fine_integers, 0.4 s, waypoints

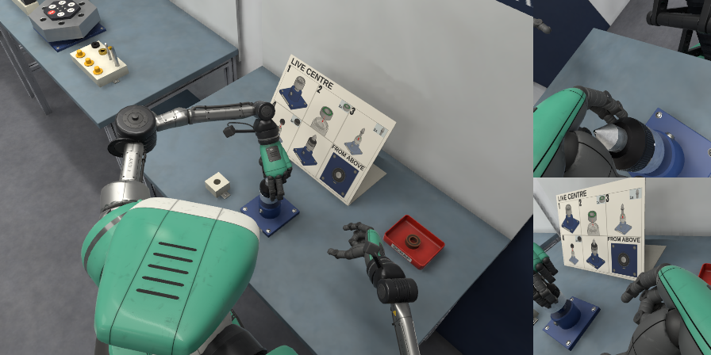R 458 -33 200, -21 79 -57, 97 25 -1, 43, tips 15 7 124, 15 86 125, 6 44 74, -10 40 66, -21 39 59. L 481 243 132, 1 1 -100, 39 92 1, 67, tips 14 -7 124, 24 -89 125, 6 -89 126, -10 -41 60, -22 -40 55. Base. Camera -60 -335 1170, 42 46 -78, 74 -68 0
45840,-3273,20014,-13983,-17955,-7230,4290,1470,704,12431,1490,8613,12537,638,4377,7376,-968,4022,6571,-2145,3940,5921,48133,24266,13169,6305,30719,163,6705,1436,-688,12428,2399,-8869,12539,596,-8916,12550,-961,-4063,6038,-2171,-4009,5514,0,0,0

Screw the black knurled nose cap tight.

45812,-3366,19948,-13985,-17958,-7230,4215,1467,716,12433,1493,8629,12538,639,4401,7367,-977,4070,6527,-2103,3921,5926,48001,24156,13223,-7420,30494,161,6196,1481,-824,12430,2394,-8531,12539,596,-8594,12551,-959,-4013,6531,-2139,-3957,5895,31,36,0
